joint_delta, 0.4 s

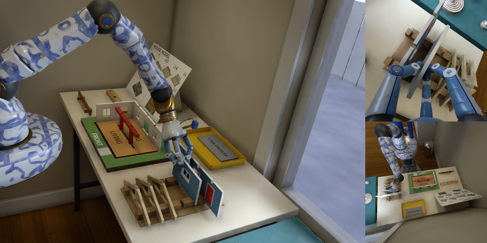R joints 6 50 5 97 115 -42 47, 585 -165 93, 14 -57 -81, -99 -8 -11, 3, tips 0 -14 146, 3 5 145, -7 5 143. Torso joints 577. Base. Camera 43 -1010 764, 47 76 -46, 88 -46 13

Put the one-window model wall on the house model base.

R512423533511549448434507t500520489i480485482m519488486 B500500500
